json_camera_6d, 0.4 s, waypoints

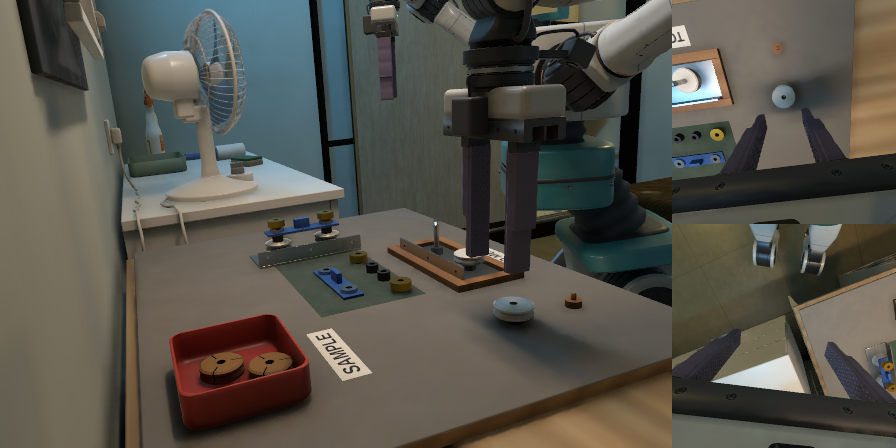R 113 -276 1146, 8 97 24, -16 25 -95, 128. L 166 29 562, 5 97 23, 36 20 -91, 54. Base. Camera 273, -8 -97 -24
{"right": {"position": [0.113, -0.276, 1.146], "rotation": [0.984, -0.038, -0.173, -0.158, 0.252, -0.955], "gripper": 0.128}, "left": {"position": [0.166, 0.029, 0.562], "rotation": [0.931, -0.128, 0.342, 0.362, 0.198, -0.911], "gripper": 0.054}, "base": [0.000, 0.000, 0.000]}

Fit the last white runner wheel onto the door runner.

{"right": {"position": [0.113, -0.276, 1.146], "rotation": [0.984, -0.037, -0.173, -0.158, 0.252, -0.955], "gripper": 0.128}, "left": {"position": [0.187, 0.050, 0.572], "rotation": [0.929, -0.140, 0.343, 0.365, 0.201, -0.909], "gripper": 0.054}, "base": [0.000, 0.000, 0.000]}
